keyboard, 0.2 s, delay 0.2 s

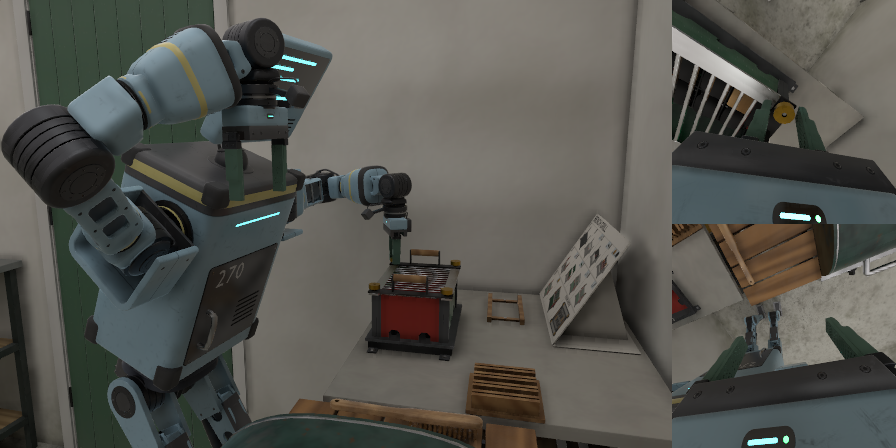R -118 90 823, 0 100 0, -41 0 -91, 110. L 161 373 1506, 0 100 0, -9 0 100, 35. Base. Camera 532, 0 18 98, 100 2 0

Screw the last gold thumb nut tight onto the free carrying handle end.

L> r6 w1
